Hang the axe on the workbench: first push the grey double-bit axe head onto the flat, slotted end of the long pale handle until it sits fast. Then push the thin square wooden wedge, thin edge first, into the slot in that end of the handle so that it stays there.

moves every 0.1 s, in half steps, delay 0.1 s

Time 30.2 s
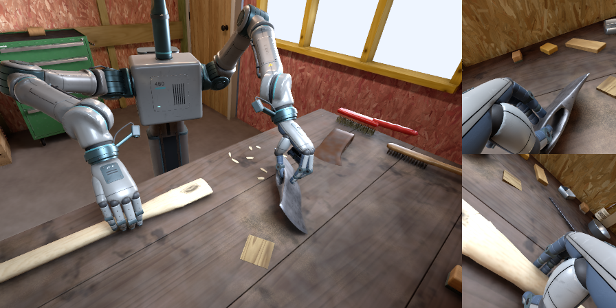C535 R450612347500600500561500421037t515522621i521575623m504573623r488571620l472571608e363561417 L541596371480594472424503565013t520462619i522433622m506435621r492471564l483469556e520529482

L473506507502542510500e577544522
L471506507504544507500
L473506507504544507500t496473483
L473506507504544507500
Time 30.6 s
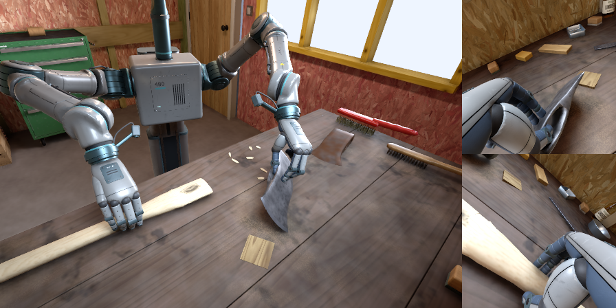C535 R450612347500600500561500421037t515522621i521575623m504573623r488571620l472571608e363561417 L536596372472594480448503585013t521463619i522433622m506436621r492471564l483469556e536537488

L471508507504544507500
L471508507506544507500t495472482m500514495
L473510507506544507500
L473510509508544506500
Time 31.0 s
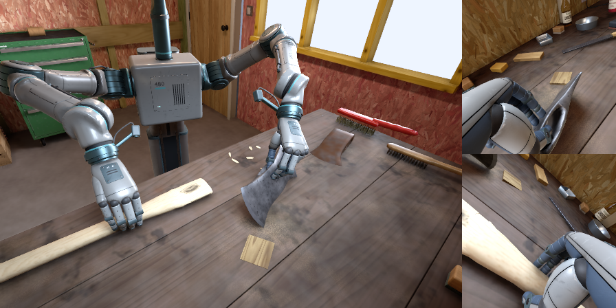C535 R450612347500600500561500421037t515522621i521575623m504573623r488571620l472571608e363561417 L531596374468594487471503596012t519462619i522433621m506437621r492471564l483469556e542543490

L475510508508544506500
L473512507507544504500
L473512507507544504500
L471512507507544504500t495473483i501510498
